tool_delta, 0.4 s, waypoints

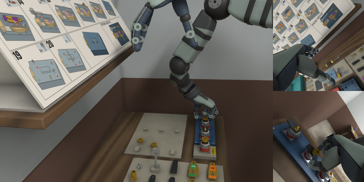R 237 469 917, 1 100 0, 99 -1 -11, 11, tips 15 23 90, 15 55 92, 6 38 54, -9 37 47. L 47 87 477, 0 100 0, 100 0 -9, 81, tips 13 10 103, 18 -89 104, 3 -89 105, -11 -90 102. Base. Camera 1320, -2 34 94, 100 6 0

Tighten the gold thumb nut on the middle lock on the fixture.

R502501500501500406507t499496500i499505499m500500501r500499502 L501501500 B500500500
